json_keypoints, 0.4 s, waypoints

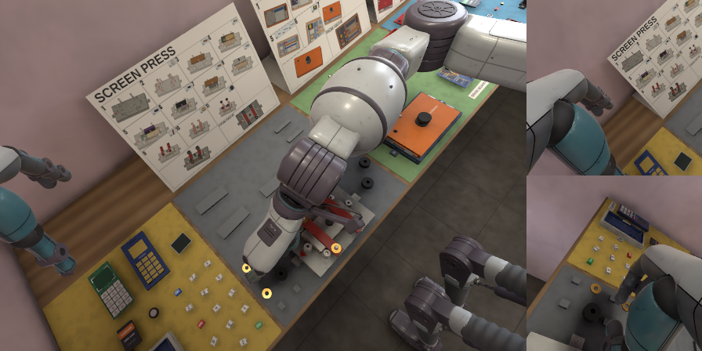R 505 387 52, -1 -2 -100, 8 100 -2, 13, tips 24 35 133, 26 81 135, 9 54 93. L 704 583 326, 0 0 -100, -95 30 0, 119, tips 21 14 152, 30 -130 154, 6 -130 154. Camera 395 442 648, 41 -26 -88, -68 -72 -10
{"right": {"points": [506.0, 389.0, 171.7, 503.9, 370.5, 52.0, 506.4, 403.1, 51.4], "thumb": [23.9, 34.7, 133.3], "index": [25.9, 81.5, 135.2], "middle": [8.8, 54.2, 92.9]}, "left": {"points": [703.8, 582.2, 445.7, 637.5, 603.7, 325.9, 769.9, 561.3, 325.6], "thumb": [21.4, 13.6, 151.9], "index": [29.9, -129.6, 153.6], "middle": [5.8, -130.1, 154.5]}}

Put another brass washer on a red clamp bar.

{"right": {"points": [543.3, 440.6, 148.0, 542.3, 424.5, 28.0, 544.5, 456.8, 28.0], "thumb": [23.9, 34.5, 133.3], "middle": [8.8, 54.3, 93.0]}, "left": {"points": [703.5, 582.4, 445.7, 637.2, 603.7, 325.8, 769.6, 561.4, 325.7], "thumb": [21.4, 13.5, 151.9]}}
